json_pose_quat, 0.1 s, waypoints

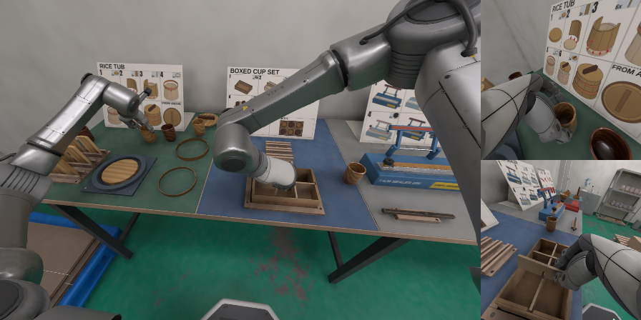R 482 -62 89, 36 -5 -93, -6 -100 3, 1, tips 17 41 134, 27 57 135, 7 58 135, -11 46 60. L 739 501 75, 34 -14 -93, -38 -93 0, 61, tips 12 -10 134, 26 -87 135, 6 -88 135, -11 -44 72. Base. Head 6 43. Camera 138 12 496, 72 8 -69, 11 -99 0
{"right": {"position": [0.482, -0.062, 0.089], "rotation": [0.020, 0.982, -0.028, 0.184], "gripper": 0.001, "thumb": [0.017, 0.041, 0.134], "index": [0.027, 0.057, 0.135], "middle": [0.007, 0.058, 0.135], "ring": [-0.011, 0.046, 0.060]}, "left": {"position": [0.739, 0.501, 0.075], "rotation": [0.036, 0.964, -0.188, 0.183], "gripper": 0.061, "thumb": [0.012, -0.010, 0.134], "index": [0.026, -0.087, 0.135], "middle": [0.006, -0.088, 0.135], "ring": [-0.011, -0.044, 0.072]}, "base": [0.000, 0.000, 0.000], "head": [0.111, 0.759]}

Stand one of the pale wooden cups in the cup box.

{"right": {"position": [0.480, -0.062, 0.087], "thumb": [0.015, 0.053, 0.130], "index": [0.024, 0.049, 0.133], "middle": [0.007, 0.055, 0.134]}, "left": {"position": [0.739, 0.501, 0.072], "rotation": [0.036, 0.964, -0.189, 0.184], "gripper": 0.056, "thumb": [0.013, -0.013, 0.134], "index": [0.026, -0.084, 0.135], "middle": [0.006, -0.084, 0.135], "ring": [-0.011, -0.043, 0.072]}}
